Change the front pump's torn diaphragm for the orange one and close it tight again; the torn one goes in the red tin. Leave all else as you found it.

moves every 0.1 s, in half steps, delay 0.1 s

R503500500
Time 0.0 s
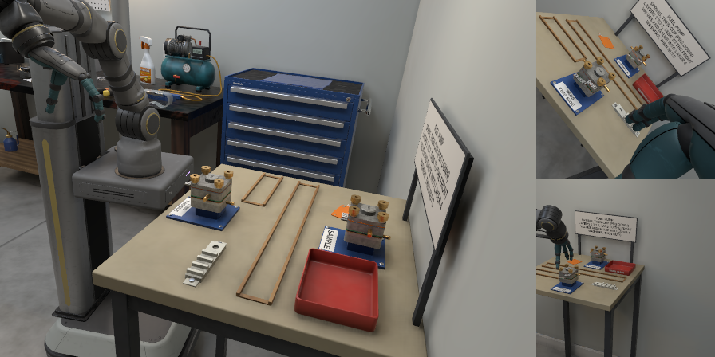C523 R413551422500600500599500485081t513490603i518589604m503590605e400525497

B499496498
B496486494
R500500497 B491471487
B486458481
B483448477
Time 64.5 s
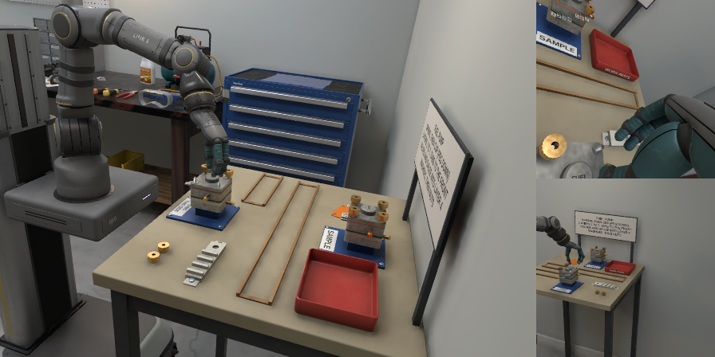C523 R479575431498600501549502413028t513519604i518560606m503560605e392517481

R533532552497528497500
R515530522
R507518507501506499500
R501508501
hold
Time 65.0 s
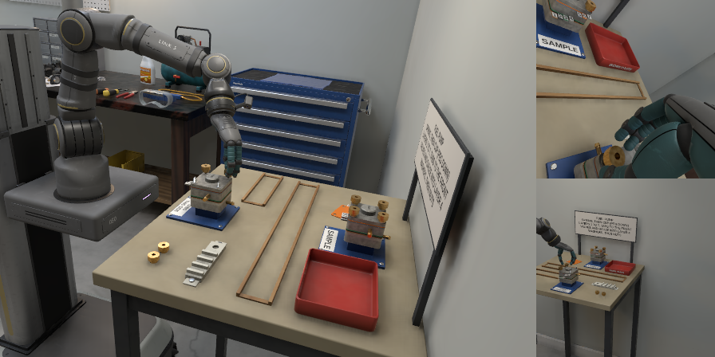C523 R485580440500600500534500406028t513519604i518560606m503560605e397518476

R499500499500500500500
hold
R500500497t500505500i500493500m500495500
hold
R501502499t500505500i500493500m500495500
R501504499t500504500i500493499m500495500
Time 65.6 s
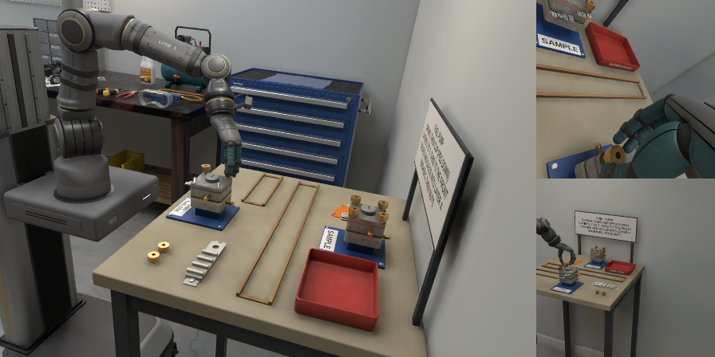C523 R485580440500600500534500406020t513523604i518555606m503556605e397518476

R501504499500494500500t500504500i500493499m500495500
R500502500500482500500t500504500i500494500m500495500
R499502499500458500500t500501500i499499500m500499500
R499502501501426501500t500505499i499498499
R497502500501402501500t500508497i499494497m500498498
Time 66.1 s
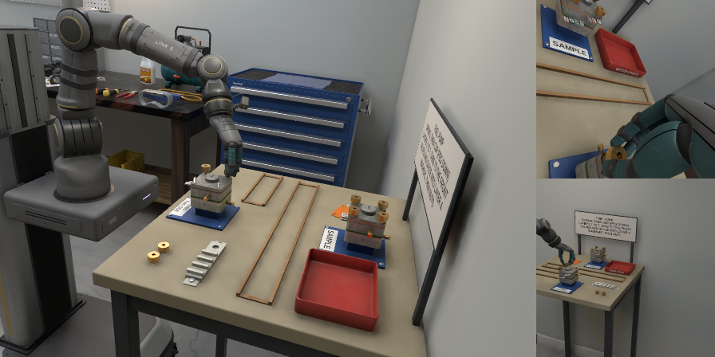C523 R485580440500600500545500411014t513525605i518550606m503552606e396518477

R497500500500388500500t500511496i499492496m500497498
R497498497500386497500t500509497i500491497m500496498
R499496496499384496500
R499496496499380496500t499507498
R500498497500374497500i499491497
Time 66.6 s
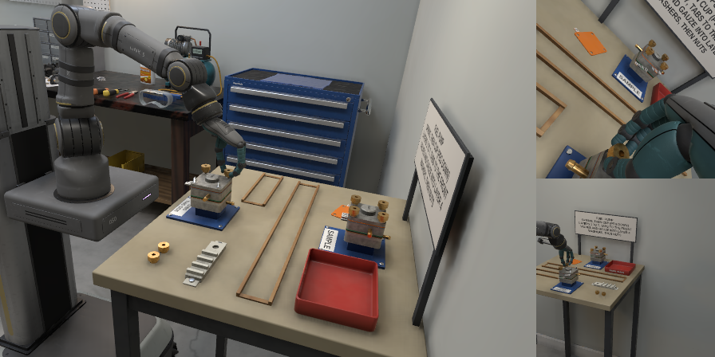C523 R484581440498600501590502457012t514527604i518551605m503552605e391517482

R500498497500364497500e534514417
R502496496501360499500
R500488494503390497500
R499478493
R490466484501480499500
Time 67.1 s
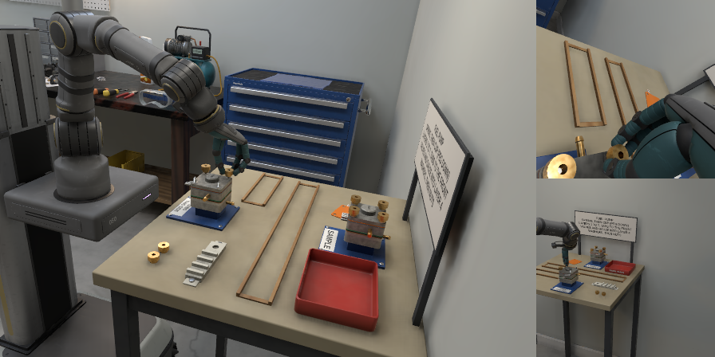C523 R484580440499600499589501546012t513526604i518550605m503552605e397520467

R479460467501510499500
R459466437500532500500
R438480407500548500500
R425492384500558500500
R416502372500564500500
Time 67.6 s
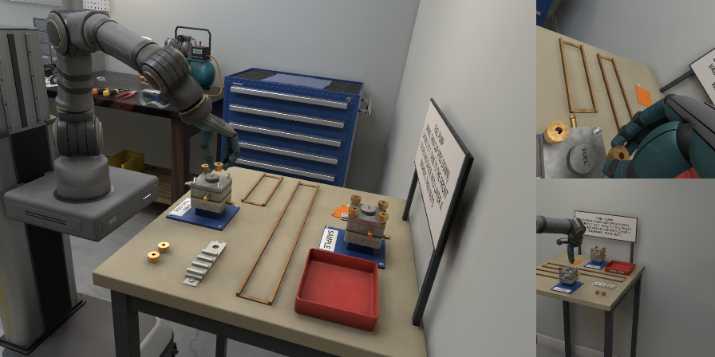C523 R478574430500600500594500535012t512526604i518549605m503552605e395520467

R419524375500566500500
R425552387500568500500
R444590415500566500500
R463618444500564500500
R482624473499550501500
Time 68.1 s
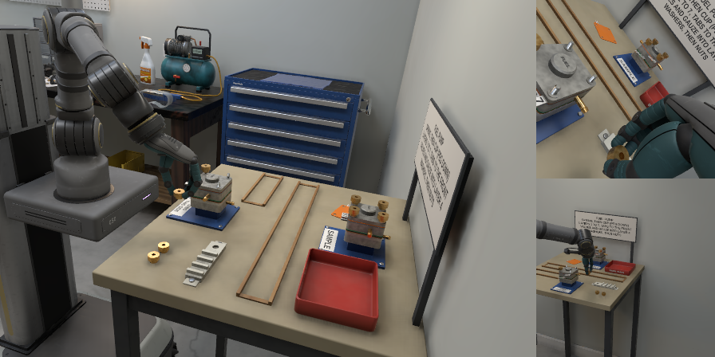C523 R463583408500600500600500491012t512526604i518549605m503552605e392519469

R492612489499534501500
R499586499499518501500
R500560500
R501534501t501510497i499494498
hold
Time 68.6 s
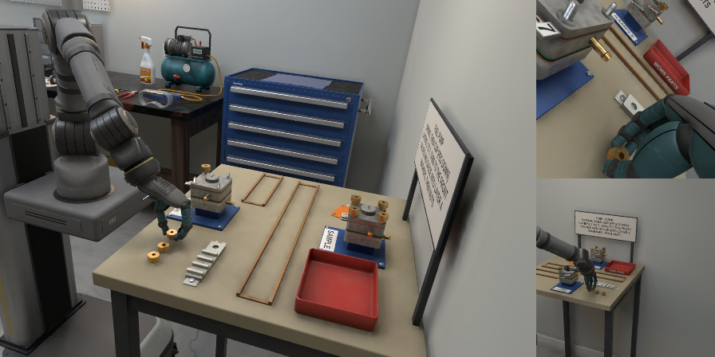C523 R462602406500600500596500472012t512526604i518549605m503552605e393520466

hold
hold
hold
R500502500t501505499i500496499m500498500
Rt500501500i500499500m500499500
Rt500499500i500501500m500501500
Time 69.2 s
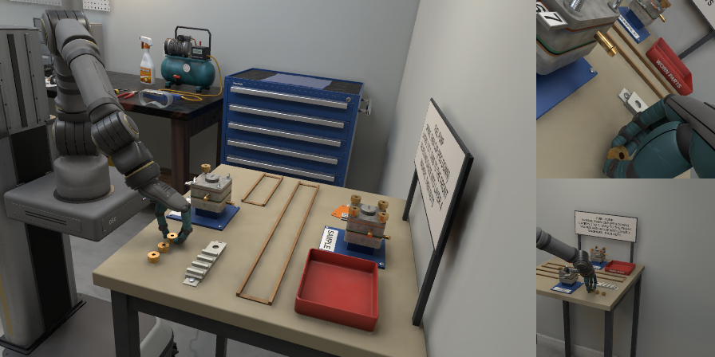C523 R462603406500600500596500472012t512526604i517550605m503552605e393520465

Rt500499500i500502500m500502500
R501500499t500498500i500502500m500503500
R501496499t500497500i500503500m500503500
R501478499500504500500t500494500i500507500m500506500
R501456499500508500500t500496500i500507500
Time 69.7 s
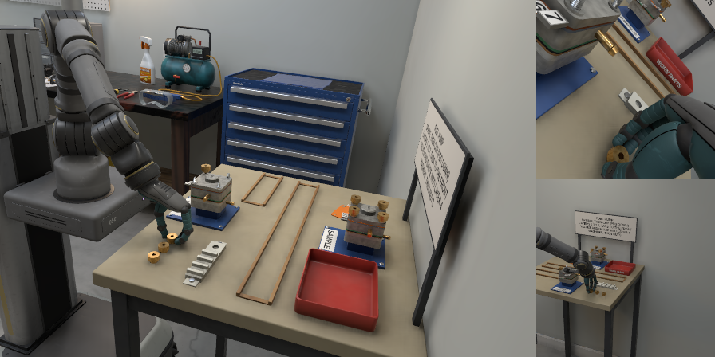C523 R462603406500600500596500472019t512523604i517553605m503555605e393520465

R500420500500520500500
R501392504500532500500m501502500
R505374523500544500500
R513374546500552500500
R522400584500554500500
